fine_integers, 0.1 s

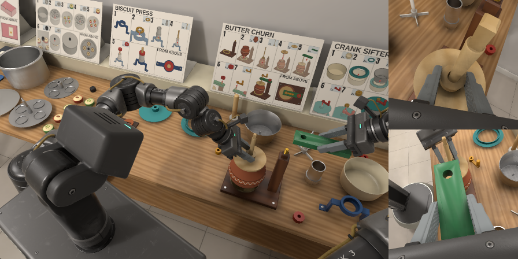R 622 -242 322, -19 70 -69, 97 26 0, 41. L 571 -56 179, 39 -61 -69, -84 -54 0, 35. Camera 5 -251 931, 54 41 -74, 60 -80 -1
62173,-24214,32196,-14749,-19257,-6335,4098,57094,-5568,17900,22713,-12383,9711,3468

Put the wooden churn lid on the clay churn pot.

62174,-24207,32215,-14748,-19248,-6328,3102,57103,-5573,17884,22713,-12390,9721,5568
